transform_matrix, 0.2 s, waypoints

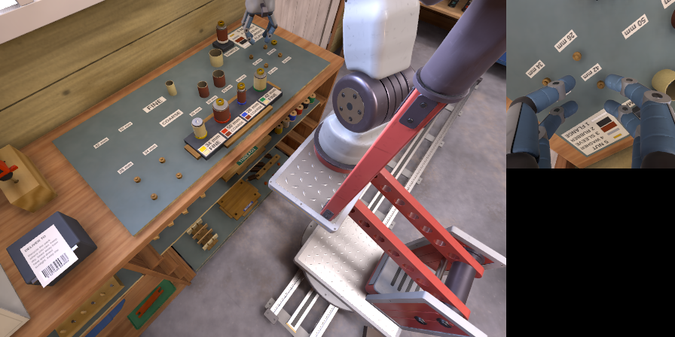R 758 -200 934, 0 1 -100, 63 78 1, 35, tips 18 -25 147, 18 26 147, -18 25 146, -18 -25 146. Base. Camera 237 460 1444, 31 -38 -87, -77 -64 1
matrix: -0.780 0.625 -0.002 0.758 0.625 0.780 0.010 -0.200 0.008 0.007 -1.000 0.934; gripper: 0.035; thumb: 0.018 -0.025 0.147; index: 0.018 0.026 0.147; middle: -0.018 0.025 0.146; ring: -0.018 -0.025 0.146
base: 0.000 0.000 0.000

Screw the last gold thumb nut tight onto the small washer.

matrix: -0.680 0.733 0.006 0.780 0.733 0.680 0.001 -0.294 -0.003 0.005 -1.000 0.918; thumb: 0.018 -0.026 0.147; middle: -0.018 0.024 0.146; ring: -0.018 -0.024 0.146
base: 0.000 0.000 0.001
